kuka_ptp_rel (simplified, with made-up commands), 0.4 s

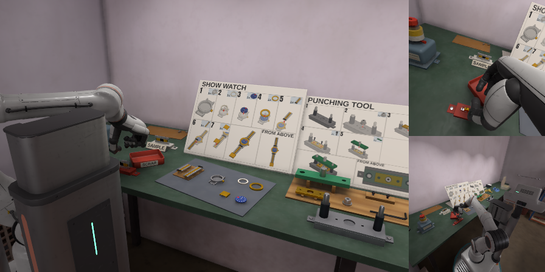R joints 114 -34 127 15 73 -49, 70 -357 75, 34 1 -94, 3 -100 1, 8, tips 24 46 154, 25 88 156, 9 62 106, -14 58 94, -30 55 85. Torso joints 193. Base. Camera -793 345 539, 54 -77 -35, -82 -57 0

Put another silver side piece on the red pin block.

PTP_REL {A1 -18.11, A2 6.25, A3 -4.70, A4 -6.28, A5 -16.03, A6 29.99}
GRIP(7.2)
